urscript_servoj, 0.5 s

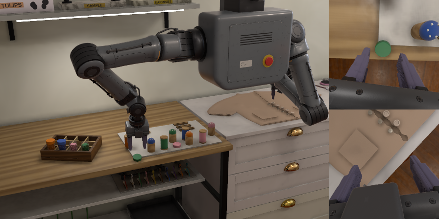R joints -24 12 14 135 62 -90 -27, 307 -471 149, 36 -31 -88, -64 -77 0, 94. L joints 73 98 -127 137 -27 -37 -85, 222 365 74, 26 -4 -97, -16 -99 0, 52. Torso joints 487. Camera -1267 832 812, 87 -35 -35, -38 -92 -2
servoj([-0.4122, 0.2079, 0.2463, 2.3568, 1.0850, -1.5769, -0.4758]) # right
rq_move(0) # right
servoj([1.2739, 1.7020, -2.2159, 2.3989, -0.4792, -0.6504, -1.4920]) # left
rq_move(115) # left
set_torso([0.487])

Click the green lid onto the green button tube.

servoj([-0.4096, 0.2022, 0.2485, 2.3555, 1.0861, -1.5754, -0.4830]) # right
servoj([1.2125, 1.6609, -2.2133, 2.3605, -0.3838, -0.6517, -1.5443]) # left
